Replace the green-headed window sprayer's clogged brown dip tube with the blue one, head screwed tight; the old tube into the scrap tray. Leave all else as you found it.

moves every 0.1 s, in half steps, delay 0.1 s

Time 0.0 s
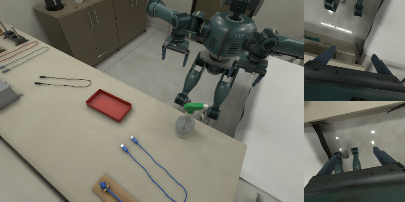C551 R533631423500600500412500547110e505590492 L615634392500600500588500453110e689592388

hold
B501499501
B505495505
B510491510
B515486515
B519482519
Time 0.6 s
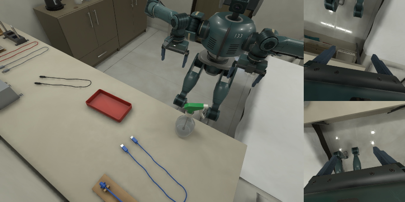C551 R532631421500600500411500546110e502590489 L614634391500600500589500454110e688592388

B524478523
B528474526
B531471530
B534469533
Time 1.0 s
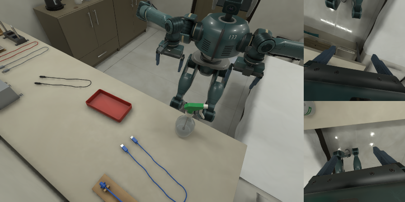C551 R524631410500600500408500540110e490590476 L608634386500600500592500460110e682592388

B536467535
B538466537
B539465537
B540464538
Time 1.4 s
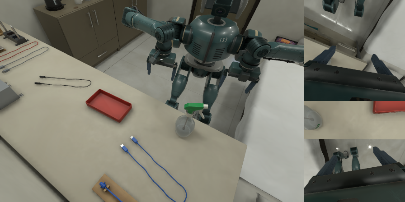C551 R513631392500600500405500530110e473590454 L599634377500600500595500470110e674592387

B539465538
B538466537
B537467535
B535468534
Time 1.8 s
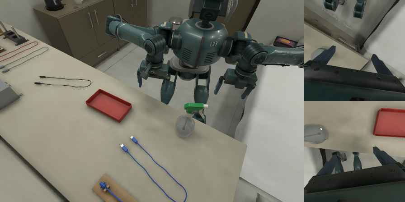C551 R505631372500600500402500519110e457590429 L592634367500600500598500481110e664592385

B532471531
B528474528
B524477524
B520481520
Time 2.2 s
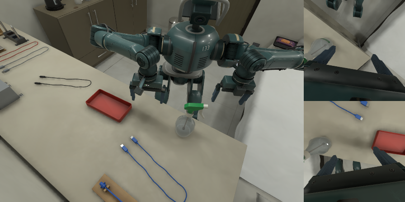C551 R499631354500600500400500509110e446590406 L586634357500600500600500491110e657592382

B516485515
B511490511
B506494506
hold
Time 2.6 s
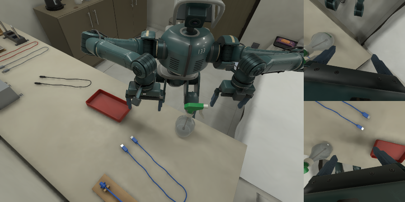C551 R497631344500600500400500504110e442590394 L584634352500600500600500496110e653592380

hold
hold
hold
hold
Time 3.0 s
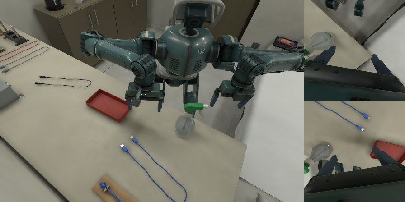C551 R497631344500600500400500504110e441590393 L583634352500600500600500496110e652592380

R500500500500520500500 L500500500500480500460
R500500500500546500500 L500500500500458500460
R500500500500572500500 L500500500500434500460
R500500500500590500500e504484508 L500500500500416500467e499482510
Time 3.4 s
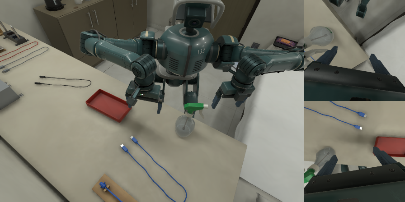C551 R496631344500600500404500527110e441590393 L583634352500600500598500518095e652592380

R500500500500598500500 L500500500500408500500
R500500500500600500500 L500500500500406500500
R498500499500600500500e505480510 L500500500500406500500e498480512
R498500499500600500500 L500500500500410500500
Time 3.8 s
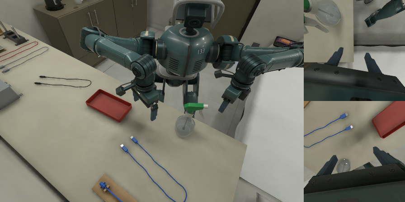C551 R497631343500600500447500585110e442587394 L583634351500600500564500577066e652588382

R500498500500602500500 L500500500500426500500
R500500500500600500500e507480511 L500500500500448500500
R500500500500600500500 L500500500500472500500
R499498502500602500500
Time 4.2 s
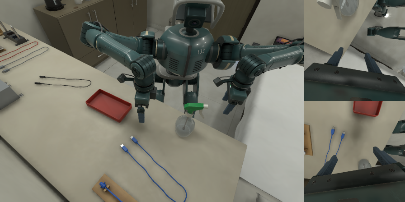C551 R496631343500600500520500598110e444582397 L583634351500600500520500598066e651585384

R500500500500600500500e509480511
R500500500500600500500
R500498500500600500500
R498500499500600500500
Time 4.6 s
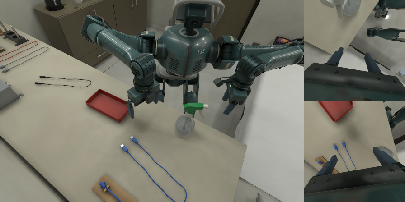C551 R497631344500600500582500557110e445578399 L583634351500600500519500598066e651585384

R498502499500600500500e505490504
R500500500500600500500e501494503
R500500500500600500500e498502499
R502500501500600500500
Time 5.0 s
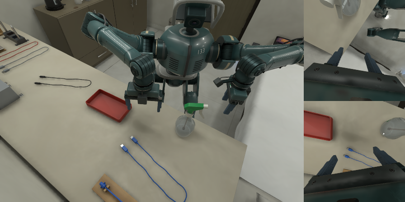C551 R496631343501600500599499485110e446576400 L583634351500600500519500598066e651585384

R500500500500600500500e501502498
R500500500500600500500
R500500500500600500500e499504497
R500500500502598501500
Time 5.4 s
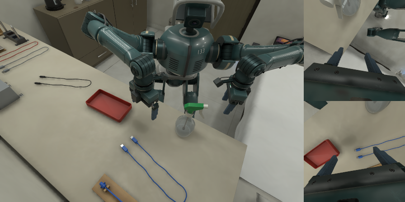C551 R496631343501600499561499421110e447575400 L583634351500600500519500598066e651585384

R500500500502580501500
R502500501500556500500e496504499
R508504502498532493500
R514512502496516486500
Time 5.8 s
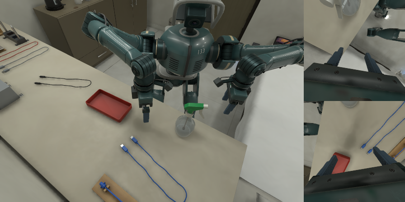C551 R497631344501600500513499401110e447575400 L583634352500600500519500598066e651585384

R524516505493512477500
R533520508492512470500
R535522509491512468500
R536522507492512466500
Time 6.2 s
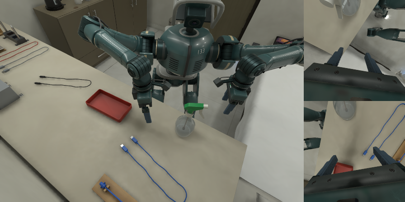C551 R503635345519598494503493400110e441580402 L583634351500600500519500598066e651585384

R536522507494512467500
R536522507494512467500
R536520507494512465500
R535518509496512465500
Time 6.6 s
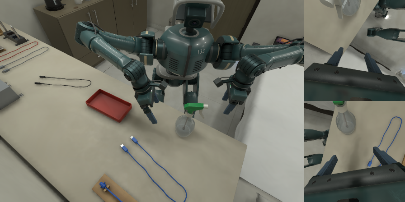C551 R510640346542590486491489401110e434587406 L583634351500600500519500598066e651585384

R535518509496510465500
R535518509496510465500
R533518508499510464500
R533518508499510464500
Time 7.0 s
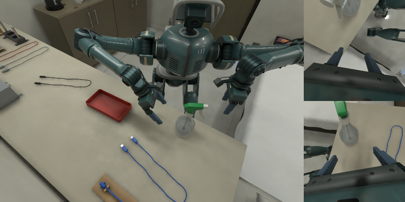C551 R518644348563575479480490403110e428595409 L583634351500600500519500598066e651585384

R533516508498508466500
R531516510500508466500
R527514508499508468500
R521512507500506475500
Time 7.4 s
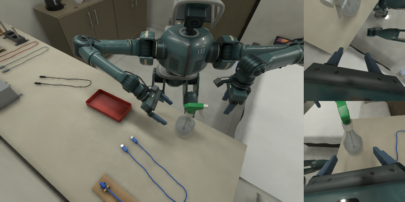C551 R525648350578557474471497404110e424604410 L583634351500600500519500598066e651585384

R515508505499504483500
R510504503501502490500
hold
R500500500501500498500
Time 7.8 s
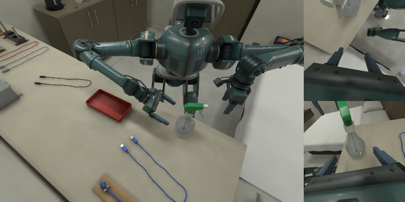C551 R528649351584547472469500405110e423609410 L583634351500600500519500598066e651585384

R500500500
hold
hold
R509516497 L492488500
R521536492 L482472497
